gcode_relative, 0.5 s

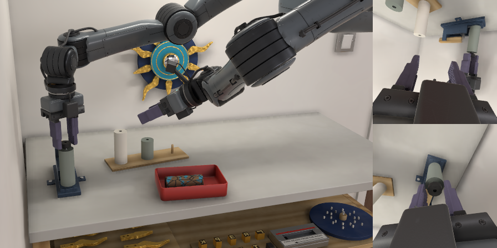R 645 -155 144, 0 0 -100, 89 45 0, 35. L 421 -166 196, 65 -55 -53, 65 76 1, 58. Base. Camera 717 964 609, -31 -88 -35, -95 32 3

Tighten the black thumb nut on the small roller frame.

T1 G91 G1 X0.0 Y-0.1 Z-0.2 A-0.2 B-0.1 C11.5 S9.9
